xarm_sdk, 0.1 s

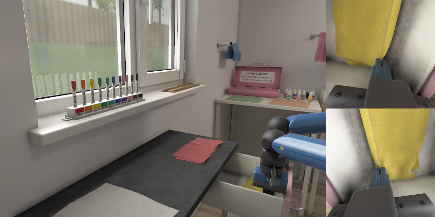R 289 -141 686, 0 0 -100, 100 0 0, 2. L 290 42 686, 0 1 -100, -100 0 0, 2. Base. Camera 260 771 1163, 48 -84 -23, -87 -50 0
right.set_servo_cartesian([288.7, -140.9, 686.2, -180.0, 0.0, 89.7])
right.set_gripper_position(20)
left.set_servo_cartesian([289.8, 42.0, 686.4, -179.8, 0.4, -90.2])
left.set_gripper_position(19)
base.move(0.0, 0.0, 0.0)

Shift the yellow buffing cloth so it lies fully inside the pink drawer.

right.set_servo_cartesian([288.7, -141.0, 686.2, -180.0, 0.1, 89.7])
right.set_gripper_position(255)
left.set_servo_cartesian([289.9, 42.1, 686.5, -179.8, 0.4, -90.2])
left.set_gripper_position(254)
